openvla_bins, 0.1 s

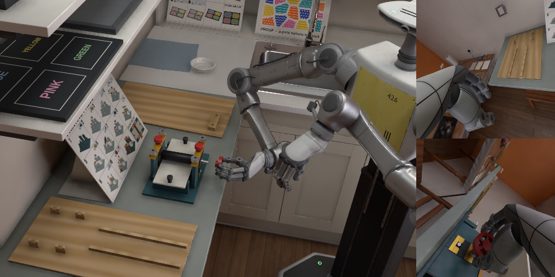R 46 97 1810, -98 -16 12, -20 58 -79, 47, tips 13 18 134, 25 79 135, 6 83 135, -11 77 131. L 218 108 1409, -6 79 60, 84 -28 46, 30, tips 15 -28 134, 25 -74 135, 7 -73 135, -11 -74 131. Base. Camera 1235, 6 -80 -60

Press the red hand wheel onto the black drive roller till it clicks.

123 127 128 128 128 128 80 128 128 129 128 128 128 128 128 128 128 128 128 128 128 128 128 128 128 73 128 128 128 128 128 128 128 128 128 128 128 128 128 128 128
